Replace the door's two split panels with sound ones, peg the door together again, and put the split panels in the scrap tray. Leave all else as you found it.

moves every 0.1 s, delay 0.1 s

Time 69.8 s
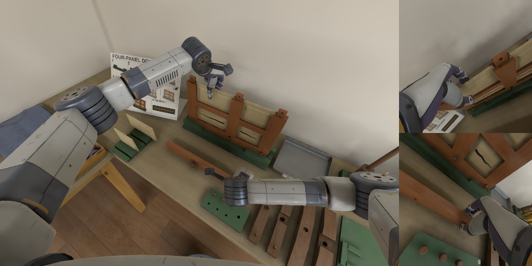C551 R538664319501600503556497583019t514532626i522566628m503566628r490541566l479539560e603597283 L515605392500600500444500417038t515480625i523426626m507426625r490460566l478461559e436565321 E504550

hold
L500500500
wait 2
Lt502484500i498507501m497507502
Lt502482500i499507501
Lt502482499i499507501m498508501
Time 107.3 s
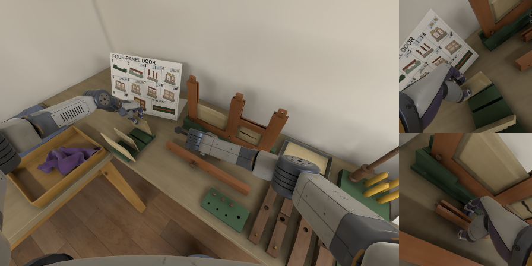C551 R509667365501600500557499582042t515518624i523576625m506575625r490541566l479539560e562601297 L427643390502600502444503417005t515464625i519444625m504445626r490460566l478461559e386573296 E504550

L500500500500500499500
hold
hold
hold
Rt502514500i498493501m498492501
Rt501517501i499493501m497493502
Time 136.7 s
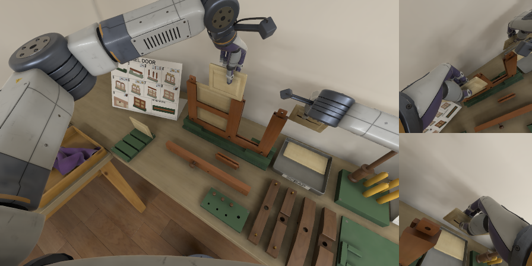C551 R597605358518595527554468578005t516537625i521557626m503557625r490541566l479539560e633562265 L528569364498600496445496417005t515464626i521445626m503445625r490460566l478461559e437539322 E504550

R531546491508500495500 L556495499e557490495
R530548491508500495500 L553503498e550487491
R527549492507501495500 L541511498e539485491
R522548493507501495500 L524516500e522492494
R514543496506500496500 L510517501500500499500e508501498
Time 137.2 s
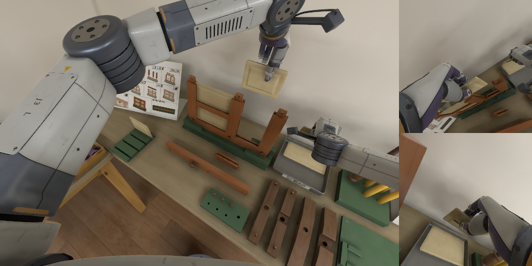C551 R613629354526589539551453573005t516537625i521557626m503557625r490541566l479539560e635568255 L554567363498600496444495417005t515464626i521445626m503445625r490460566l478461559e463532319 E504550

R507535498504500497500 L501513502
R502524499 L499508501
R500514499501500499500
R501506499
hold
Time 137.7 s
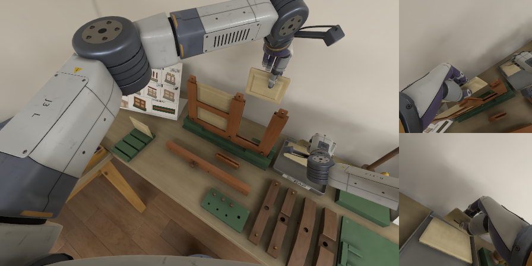C551 R618644353530585544548447569005t516537625i521557626m503557625r490541566l479539560e634575255 L557573363498600496444496417005t515464626i521445626m503445625r490460566l478461559e466532319 E504550

R500500500
hold
hold
R501507503500498499500 L501503502498501502500
R503515504499497499500 L503507503495501503500
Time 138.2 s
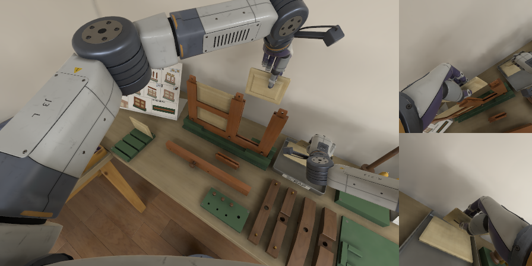C551 R618645353530585544548447569005t516537625i521557626m503557625r490541566l479539560e633575256 L557573363498600496444496417005t515464626i521445626m503445625r490460566l478461559e465532319 E504550

R504518504499497499500 L504514502495501503500
R504514504499498499500 L502519502
R502509503500498499500 L500519500
R501505502 L498516500
L499513500
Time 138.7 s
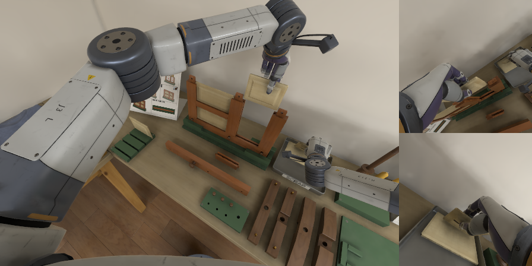C551 R619652355530585544544447572005t516537625i521557626m503557625r490541566l479539560e631578257 L558580364495599490444489418005t515464626i521445626m503445625r490460566l478461559e469537318 E504550

L500511499
L501509499
L500507500
R500500500
L499502501
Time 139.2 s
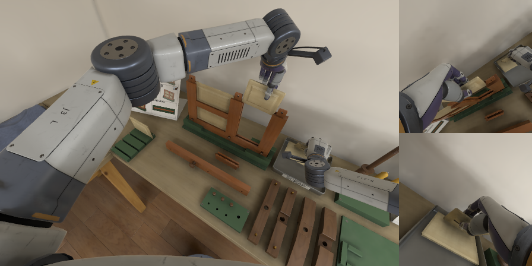C551 R619652355530584545544446572005t516537625i521557626m503557625r490541566l479539560e632579258 L558585364495599491444489418005t515465626i521445626m503445625r490460566l478461559e468540319 E504550

Lt498489496i500506497
Lt499484493i499509496
Lt499480491i499511495
Lt500475488i499513494
Lt502469486
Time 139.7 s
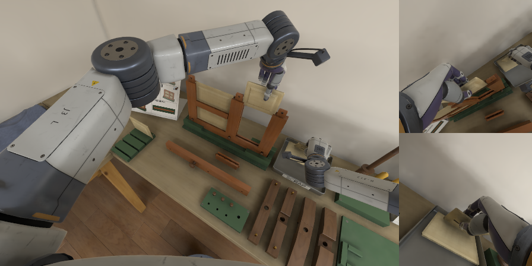C551 R619652355530584545544446572005t516537625i521557626m503557625r490541566l479539560e632579257 L558586364495599491444489418005t515466625i521445625m503445625r490460566l478461559e468540319 E504550

Lt502468486i499512495
L500501500
L500510500
L501522500e501509501
L500534501e499513501
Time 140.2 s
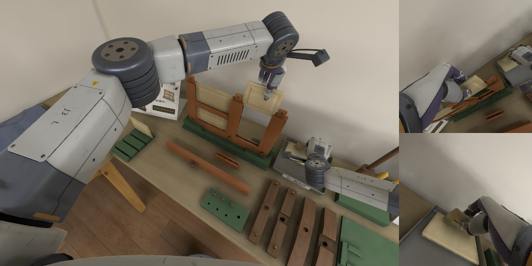C551 R619652355530584545544446572005t516537625i521557626m503557625r490541566l479539560e632579257 L558587364495599491444490418004t515463624i521443625m503444625r490460566l478461559e468541319 E504550

L500541501i500506498
L500544500i500511497
L500544499i500511497e500532500
L500544499e502532499
L499544500m502513494e503529498
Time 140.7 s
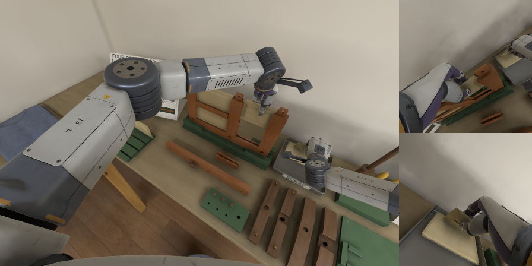C551 R619652355530584545544446572005t516537625i521557626m503557625r490541566l479539560e632579257 L558607364495599491444490418005t515462624i522442626m503443625r490460566l478461559e468551320 E504550

L500543500e504527496
L500542499e503532494
L500536500e505528494
L500529500
L500519500501500500500
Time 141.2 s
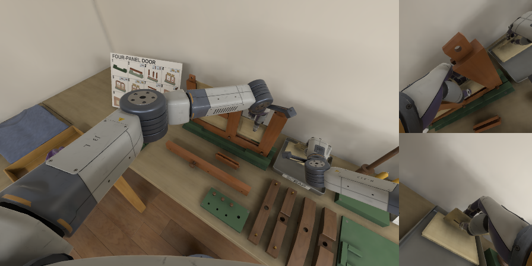C551 R619652355530584545544446572005t516537625i521557626m503557625r490541566l479539560e632579257 L558628364495599491444489418005t515462624i522442627m504443626r490460566l478461559e470566317 E504550

L500513499
L500509500
L500507500
L500504500
hold
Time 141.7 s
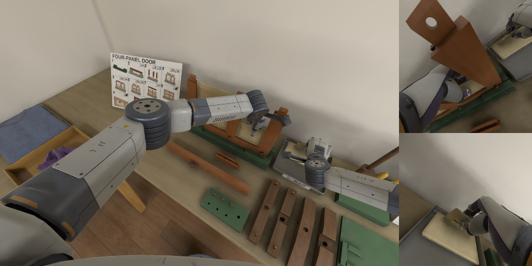C551 R619652355530584545544446572005t516537625i521557626m503557625r490541566l479539560e632579258 L558635364495600492443490418005t515462624i522442626m504443626r490460566l478461559e471570316 E504550

hold
hold
Rt498502499i500494498m501495497 L500502500t500485494i499506498m500507497
Rt499500500i500499500m500499500 L500500500t501500500i500501500m500501500
Rt500498500i500502500m500502500 L500498500t500502500i500498500m500498500
Rt500498499i499505500m499505500 L500493500t500503500i500495500m500495500
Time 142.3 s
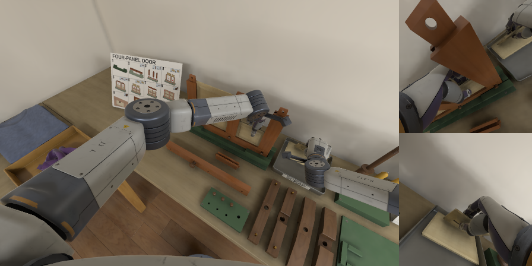C551 R619652355530584545544446572007t515534625i521557626m504556625r490541566l479539560e632579258 L558635364495600492443490418006t515464624i522442627m504443626r490460566l478461559e471570316 E504550

Rt500491499i500512500m500512500 L500482500t500508499i500490499m500489499
Rt500482499i501517500m501518500 L500469500t500512499i500488499m501489500
Rt500485499i502513499m502514500 L498456500t500509500i501492499m502493500
Rt500492500i502507500m502507500 L497447500i501497499e490471507
Ri502502500m502502500 L492444499500500500500t500500501i501500500e486468508
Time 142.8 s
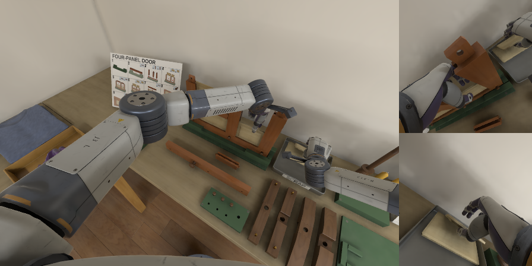C551 R619652355530584545544446572039t516519624i521573626m504574625r490541566l479539560e632579257 L558623364495600492444490418030t515475624i523430625m505431625r490460566l478461559e469565318 E504550

R500500500500501500500t500501500 L487444498501500500500m501500500e482469508
R500497500501503501500m501500500 L475450496i500501500e469475508
R499495499502504501500e500500500 L464458494500500499500i500501500e460479508
R495500495502503501500e499501502 L453473495500500499500e449487506
R492509491 L445487496e443494504
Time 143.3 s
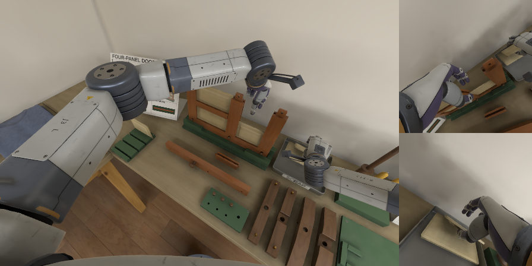C551 R619651355530584545547446570043t515518624i523575626m506575625r490541566l479539560e631579258 L548597362496600493444492418030t515475625i523431625m506430625r490460566l478461559e456551322 E504550

R491515489500501500500 L441500500500500500500
R492517488 L440507504500500500500
R492517488 L442512508500500500500
R492516488 L442513510500500500500e449507489
R490511485 L443515512501500499500e451506486
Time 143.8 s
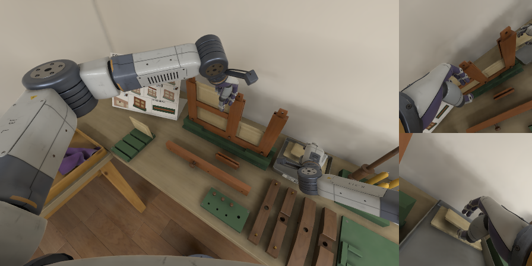C551 R616658350531584545548445569042t515518624i523575626m506575625r490541566l479539560e630582258 L520596363497600495444494418030t515475625i523431625m506430625r490460566l478461559e428552321 E504550

R488503483 L444515513
R487489482 L444516514
R488476484 L445516514500500500500
R487463487498500501500 L444517515
R482458490496500503500 L445518516501500500500
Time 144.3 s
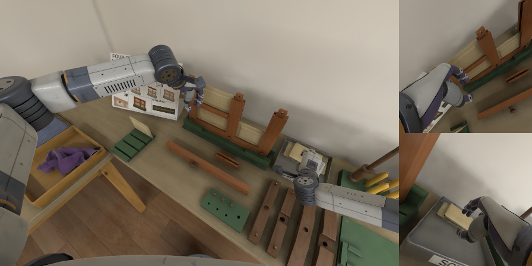C551 R610656342531584545548445569042t515518624i523575626m506575625r490541566l479539560e631582255 L491604370498600496444495418030t515475625i523431625m506430625r490460566l478461559e405556313 E504550

R469462492493500505500e505485502 L445518517501499499500e470505480
R456471493492499505500e498495513 L446519517501499499500
R447480494491499505500e490506522 L446519517
R444486496491500506500e484513528 L447521517501500500500
R443491499491500506500e479517533 L447522517
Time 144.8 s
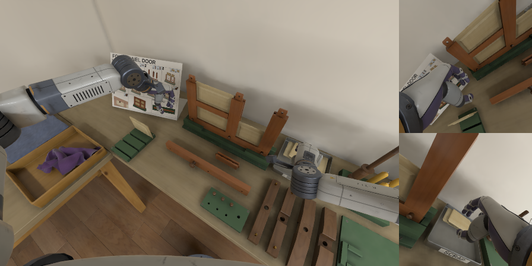C551 R592639337524590536551457574042t515518624i523575626m506575625r490541566l479539560e633577257 L464613378499600497444497417030t515475625i523431625m506430625r490460566l478461559e390559303 E504550

R442495502492500506500e473520536 L448524516501500499500
R442498506492500506500e468521538 L449526515
R443501510491500506500e464519539 L452530515502500499500
R445504516491500505500e460518538 L456536514
R446508520491500505500e457516536 L462539512
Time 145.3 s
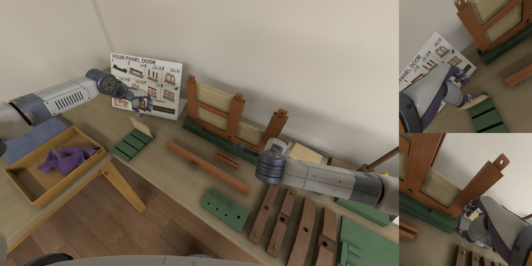C551 R563637338514597522555474579042t515518624i523575626m506575625r490541566l479539560e618587275 L438626386500600499444499417030t515475625i523431625m506430625r490460566l478461559e384564297 E504550

R447512523492500506500e456515532 L476541507
R449515524492499506500e456513527 L488540503
R454521523492499506500e458513521 L497535501501500500500
R461528520492500506500e462512515 L500529500
R474531513494500505500 L500520499
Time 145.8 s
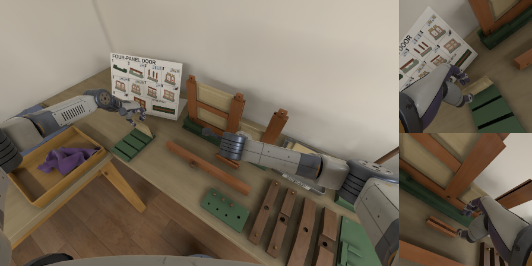C551 R536644348505600507556491582042t515518624i523575626m506575625r490541566l479539560e596594290 L427645390501600500444500417030t515475625i523431625m506430625r490460566l478461559e388573296 E504550

R487528507496500503500 L501511500
R497520502 L500504500
R500512500500500501500
hold
hold
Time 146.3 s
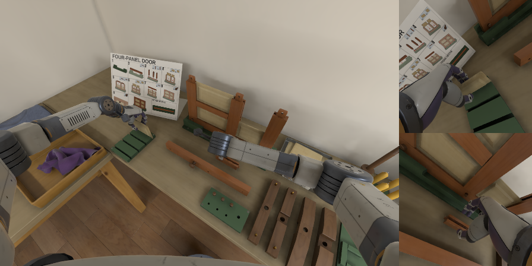C551 R528656352500600500556500583042t515518624i523575626m506575625r490541566l479539560e588599292 L426651390501600500444500417030t515475625i523431625m506430625r490460566l478461559e389576297 E504550

hold
Lt501491500i498507500m498507500
Lt502484499m497508501
Lt501485499i499507500m498508500
Li499507500m500510499
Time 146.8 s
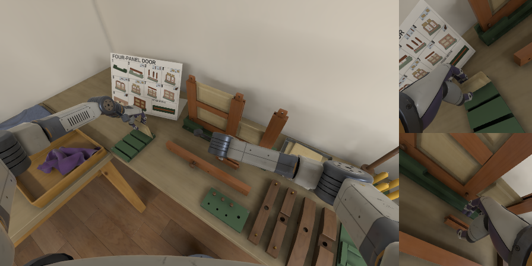C551 R529656352500600500556500583042t515518624i523575626m506575625r490541566l479539560e588599292 L426651389501600500444501417017t516468625i522436625m504436626r490460566l478461559e389576297 E504550

Li499507500m501510498
Lt500494499i499507500m500511497
Lt500490497i500508499m500511496
Lt500485495i500509498
Lt500482494
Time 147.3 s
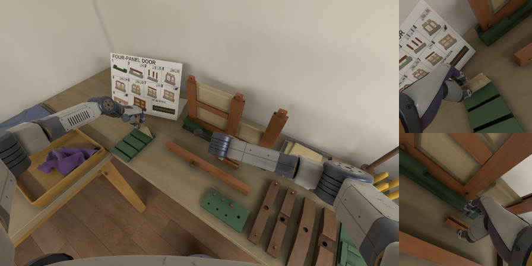C551 R529656352500600500556500583042t515518624i523575626m506575625r490541566l479539560e588599292 L427651390501600500444501417006t516464626i521443626m503443626r490460566l478461559e389576297 E504550

Lt500480493i499508497
Lt499478492
hold
hold
R500510500
R500520500
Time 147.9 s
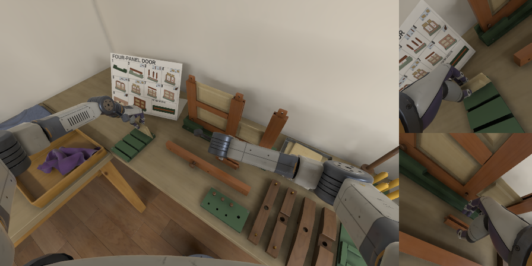C551 R529656352500600500556500583042t515518624i523575626m506575625r490541566l479539560e588599292 L426651390501600500444501417005t515463625i521443626m503443626r490460566l478461559e389576297 E504550

R500525500
R500522500
R500515500e498503499
R500509500
R500504500
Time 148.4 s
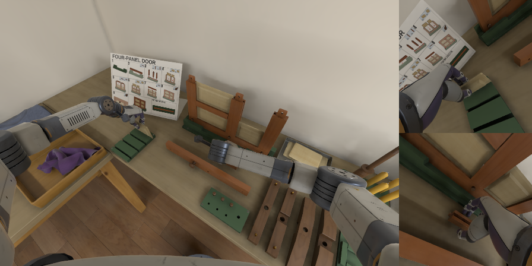C551 R529666352500600500556500583042t515518624i523575626m506575625r490541566l479539560e586602290 L426651390501600500444501417005t515463625i521443626m503443626r490460566l478461559e389576297 E504550

R500502500
hold
hold
Rt500507500i498493500m498493500
Rt501516501i498493501m497493502
Rt501516501i499493501m498493502
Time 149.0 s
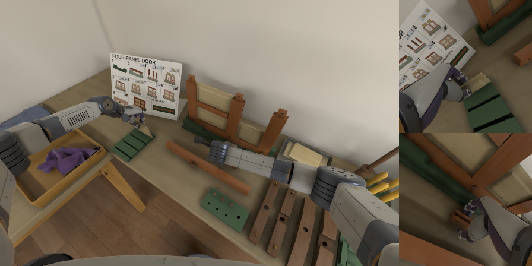C551 R529667352500600500556500583040t516519624i523574626m506574625r490541566l479539560e586602290 L426651390501600500444501417005t515463625i521443626m503443626r490460566l478461559e389576297 E504550

Rt501513500i500493501m499492501
Rt501508499i500492499m500490498
Rt501512497i499491499m500489498
Rt501519495i499489499m501488497
Rt500522493i499490498m501488496
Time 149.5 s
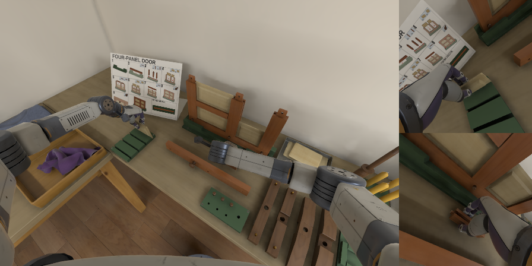C551 R529667352500600500556500583019t517531626i522566627m503565627r490541566l479539560e586602290 L426651390501600500444501417005t515463625i521443626m503443626r490460566l478461559e389576297 E504550

Rt500525492i499488497m501488495
Rt499527491
Rt499529490
hold
hold
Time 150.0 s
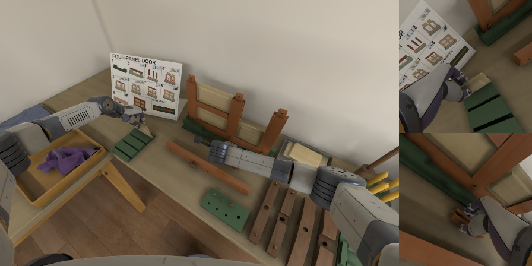C551 R529667352500600501556500583018t516532626i521566628m504565628r490541566l479539560e586602290 L426651390501600500444501417005t515463625i521443626m503443626r490460566l478461559e389576297 E504550

R500491500
R500478500
R501463501
R501453501e510482509
R501447502e509478512
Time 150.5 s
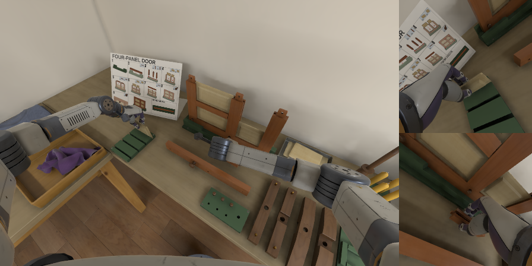C551 R529659352500600501557500582018t515533626i521567628m504566628r490541566l479539560e588600291 L426651390501600500444501417005t515463625i521443626m503443626r490460566l478461559e389576297 E504550

R502444503e508478512
R504444503e507478511
R505444504e507477511
R506444505e506476511
R508444507e506476510
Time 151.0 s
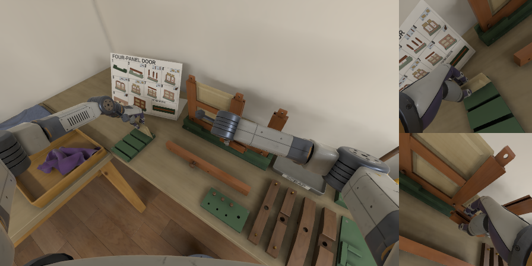C551 R530631353500600501556500583018t515533626i521567628m504566628r490541566l479539560e592589296 L426651390501600500444501417005t515463625i521443626m503443626r490460566l478461559e389576297 E504550

R511445509e506476509
R514447512e508474508
R518450514500499500500e511466508
R521450517e516453507
R524453519e516453504
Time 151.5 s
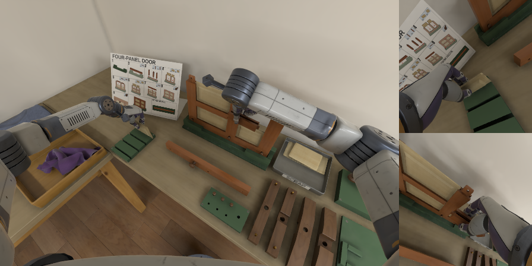C551 R537604358500600501556500583018t515533626i521567628m504566628r490541566l479539560e596575301 L426651390501600500444501417005t515463625i521443626m503443626r490460566l478461559e389576297 E504550

R525456520e513461501
R525466519e509476499
R523478517
R515494512
R509505507
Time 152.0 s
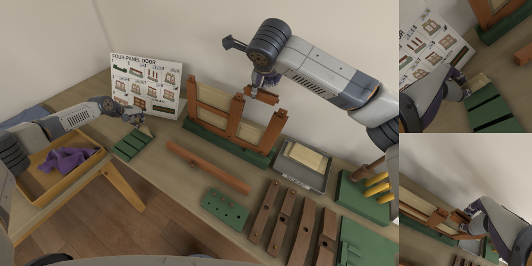C551 R549584367500600500556500583018t515533626i521567628m504566628r490541566l479539560e602559302 L426651390501600500444501417005t515463625i521443626m503443626r490460566l478461559e389576297 E504550

R503510502
R501508500
R499504500
hold
hold
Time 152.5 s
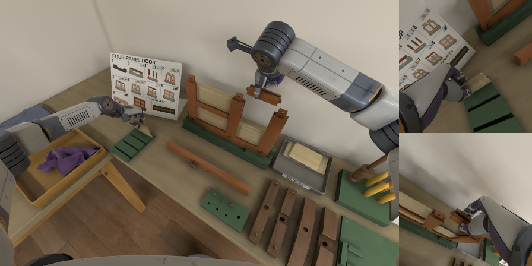C551 R551587369500600501556500583018t515533626i521567628m504566628r490541566l479539560e603560301 L426651390501600500444501417005t515463625i521443626m503443626r490460566l478461559e389576297 E504550

R500500500
hold
R499502499500499499500
R498507497501497497500
R497513496501497496500
R498518498499498495500
R499519500497499495500
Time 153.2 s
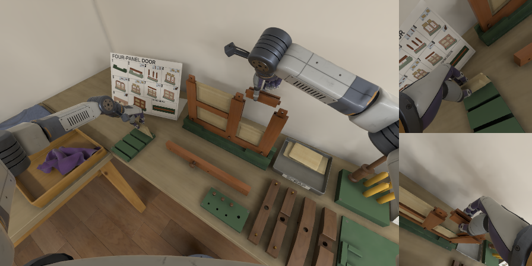C551 R551590368503600502553497585018t515533626i521567628m504566628r490541566l479539560e603561300 L426651390501600500444501417005t515463625i521443626m503443626r490460566l478461559e389576297 E504550

R500515501498500496500
R500510500
R499507500
R498505501
R499503501501500501500
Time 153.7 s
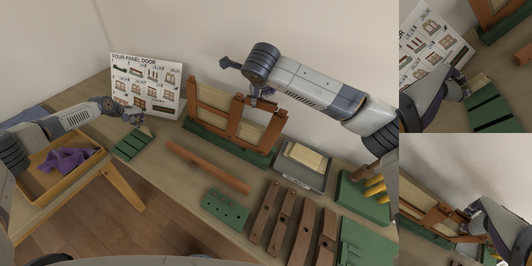C551 R550597368508600499553496585018t515533626i521567628m504566628r490541566l479539560e602564301 L426651390501600500444501417005t515463625i521443626m503443626r490460566l478461559e389576297 E504550

R500502500501500502500
R501501500501500503500
R501503500501500503500
R501505499502500502500
R501507499502500502500
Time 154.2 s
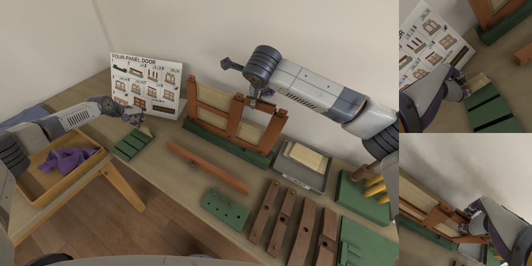C551 R550598368505600501553497585018t515533626i521567628m504566628r490541566l479539560e603565300 L426651390501600500444501417005t515463625i521443626m503443626r490460566l478461559e389576297 E504550

R500507499501500502500
R500505500e503500498
hold
R500500500501500500500
R500500500
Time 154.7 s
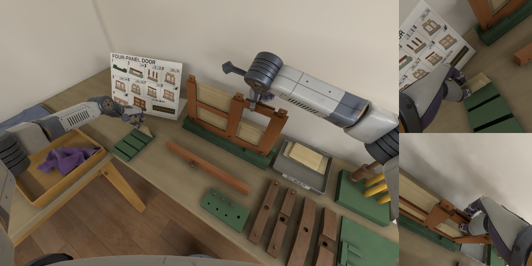C551 R550601368502600503553497585018t515533626i521567628m504566628r490541566l479539560e604566298 L426651390501600500444501417005t515463625i521443626m503443626r490460566l478461559e389576297 E504550

hold
R500502500
R500512500500500501500
R501524501
R501535501
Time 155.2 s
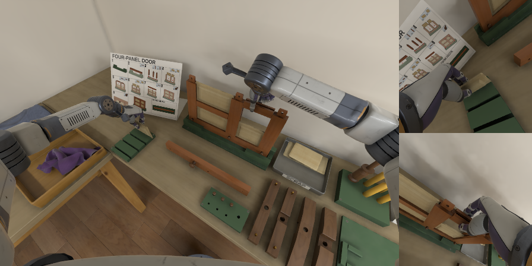C551 R550602368502600503553496585018t515533626i521567628m504566628r490541566l479539560e605567298 L426651390501600500444501417005t515463625i521443626m503443626r490460566l478461559e389576297 E504550

R500541500
R499539500e499515495
R500533500e499511496
R500523500
R500517499
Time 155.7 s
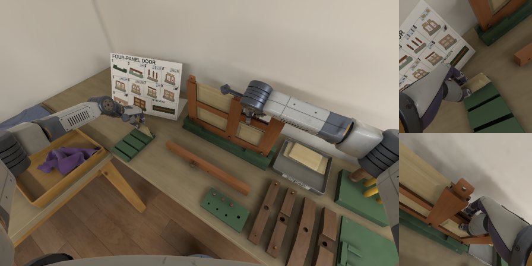C551 R551621368501600503553497585018t515533626i521566628m504566628r490541566l479539560e604575296 L426651390501600500444501417005t515463625i521443626m503443626r490460566l478461559e389576297 E504550

R500510500
R500507500
R500504500
R500502500
hold
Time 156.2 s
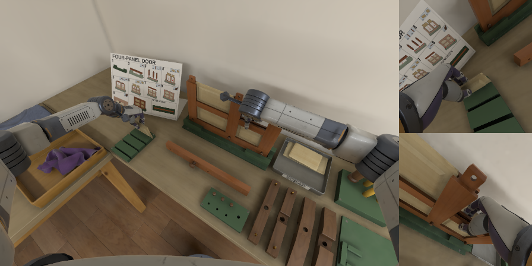C551 R551626368501600504553496585018t515533626i521567628m504566628r490541566l479539560e604578295 L426651390501600500444501417005t515463625i521443627m503443626r490460566l478461559e389576297 E504550

hold
R500501500499500500500t498503499i500494499m500493498 L500490501
R500500500t501500500i500499500m500499500 L501479500
R500497500t500498500i500502500m500502500 L506464500
R500493500t500498500i499505500m500505500 L515457498
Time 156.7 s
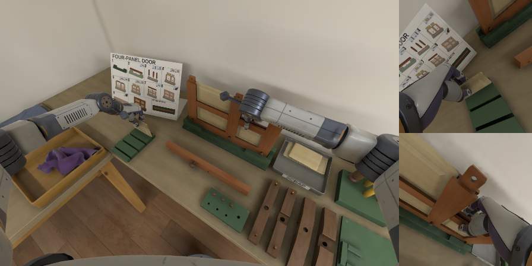C551 R551626368501600503553497585021t515530626i521567628m503566628r490541566l479539560e604578295 L427646389501600500444501417005t515462625i521442627m503443627r490460566l478461559e388574296 E504550

R500484500t500491499i499509499m500509499 L525453496499500500500
R500476498t500487498i501509498m501511498 L533455494
R500465493t500491498i502504498m502504498 L538459493499500501500
R498460485t500497499i502500499m502499498e507482502 L541461493e505481509
R496466470499501500500i502498499m502497499e510485498 L543464492e508482512
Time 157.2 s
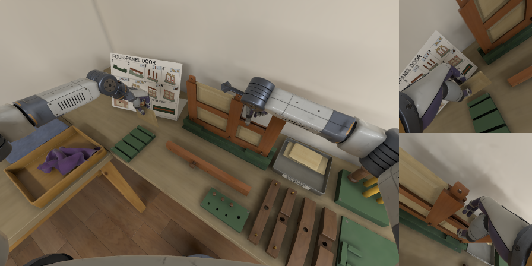C551 R550614366501600503553497585042t515519624i522576626m505576626r490541566l479539560e605574296 L442624387500600499444499417005t515462625i521442627m503443627r490460566l478461559e386565297 E504550

R495478457e512494493 L544464492499500500500
R501494450i501499500e518502485 L544466492
R510507449499500501500e521504479 L545466492499500500500
R522518454498501501500 L547467492499500501500
R530525461 L547468492
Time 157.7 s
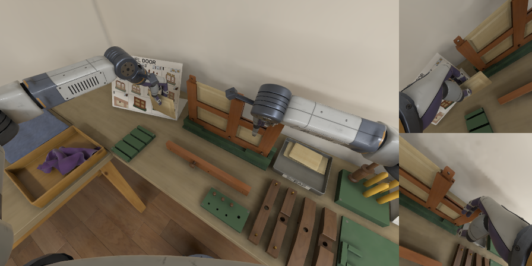C551 R552608344501600503554498584039t515520624i524574626m506574625r490541566l479539560e613571290 L464606383500600498444498417005t515462625i521442627m503443627r490460566l478461559e392557304 E504550

R536529467 L547468492499501501500
R538530472499501500500 L546469491
R540531475 L547469491499500500500e529482517
R541532477499501500500 L547470491e532482517
R541532478 L548470492499500500500e535481516
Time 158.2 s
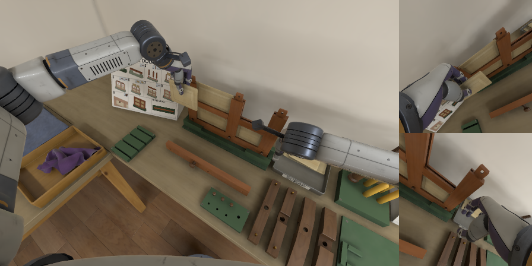C551 R570623329500600501555499583039t515520624i524574626m506574625r490541566l479539560e628573270 L488590378498600497444496417005t515462625i521442627m503443627r490460566l478461559e404550313 E504550

R538529480 L548471492e536482514
R531524483 L548471491499500501500e540482513
R523517488 L549471491e542482511
R514510493499501501500 L550473491e544483509
R508506496 L549475491e544481506
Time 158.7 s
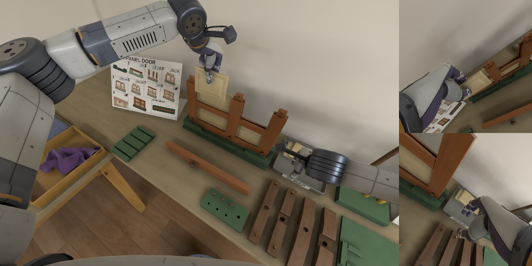C551 R586635320500600500555500583039t515520624i524574626m506574625r490541566l479539560e637568251 L512575374498600495444495417005t515462625i521442627m503443627r490460566l478461559e423541320 E504550

R503502499500500500500 L550478490
L551481490499500500500
L554486489
R500500500 L553493489e550490496
L550500489500500501500e547487492
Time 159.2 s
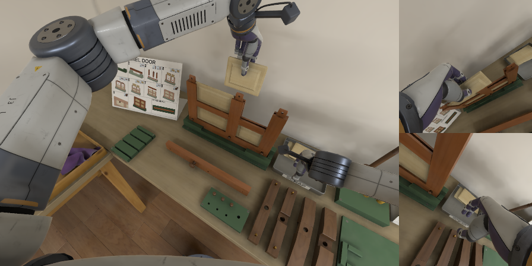C551 R587636320500600500556500583039t515520624i524574626m506574625r490541566l479539560e638568249 L539566369497600494444493417005t515462625i521442627m503442627r490460566l478461559e448533322 E504550

L542506490e539489491
L528513494
L514517497
L504515500
L500509500
